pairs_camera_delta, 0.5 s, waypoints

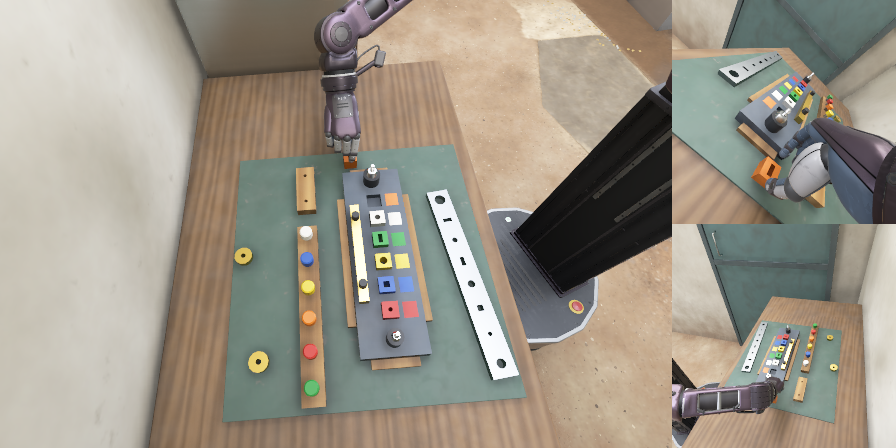R 28 -150 694, 4 46 89, 10 88 -46, 18, tips 12 18 105, 13 61 106, 5 36 62, -8 34 56, -18 33 50. Base. Camera 599, -3 -46 -89

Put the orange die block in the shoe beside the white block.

position x=+1 y=+10 z=+20 rotation rx=+0.0 ry=-0.2 rz=-0.4 grip=-1 thumb thumb_x=+0 thumb_y=-1 thumb_z=+0 index index_x=+0 index_y=+0 index_z=+0 middle middle_x=+0 middle_y=+0 middle_z=+0 ring ring_x=+0 ring_y=+0 ring_z=-1 little little_x=+1 little_y=+0 little_z=-1 | base forward=+0 left=+0 turn_left=+0.0
